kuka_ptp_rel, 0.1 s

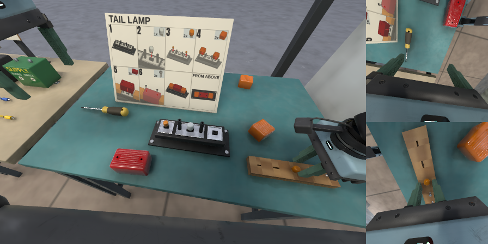R joints 132 73 -92 140 97 -92 -18, 348 -291 54, 1 0 -100, 100 -9 1, 27. L joints 153 58 -89 108 -65 110 -40, 437 300 235, 0 0 -100, -100 9 0, 110. Torso joints 331. Base. Head 4 52. Camera 213 5 384, 61 4 -79, 6 -100 0

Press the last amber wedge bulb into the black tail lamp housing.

R: PTP_REL {A1 -0.91, A2 0.19, A3 -0.50, A4 0.27, A5 -1.23, A6 0.68, A7 0.03}
R: GRIP(36.7)
